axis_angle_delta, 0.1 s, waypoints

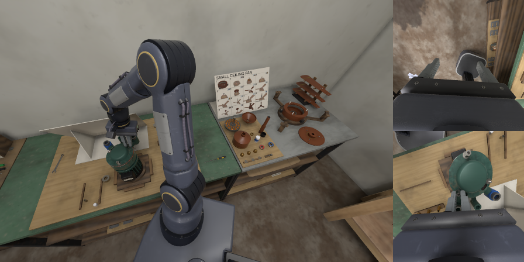R 379 -356 240, 9 15 -98, 94 30 13, 10. L 436 400 324, 0 -1 -100, 26 -96 1, 92. Base. Head -76 52. Camera -9 -74 792, 14 -60 -78, -97 -24 0

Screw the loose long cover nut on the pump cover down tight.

right position: -0.2 -0.1 -0.1; rotation: 0.16 0.79 -0.59 0.5; gripper: 0.0
left position: 0.0 0.0 0.0
base: 0.0 0.0 0.0
head: 0.4 0.0
